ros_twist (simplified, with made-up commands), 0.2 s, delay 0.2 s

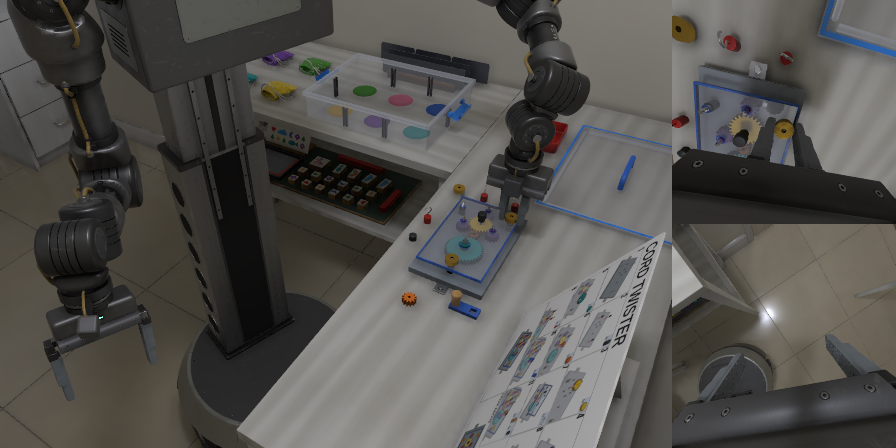R 334 -402 96, 23 -13 -97, -1 -99 13, 110. L 435 378 51, 0 0 -100, 94 35 0, 25. Base. Camera 953 -413 789, -63 44 -64, 60 80 -4

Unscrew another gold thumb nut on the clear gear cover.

right_twist: {linear: {x: 0.000, y: 0.000, z: 0.000}, angular: {x: 0.00, y: 0.00, z: 0.00}}
right_gripper: {position: 0.110}
left_twist: {linear: {x: -0.002, y: -0.001, z: 0.001}, angular: {x: 0.00, y: 0.00, z: 2.18}}
left_gripper: {position: 0.000}
cmd_vel: {linear: {x: 0.000, y: 0.000}, angular: {z: 0.00}}
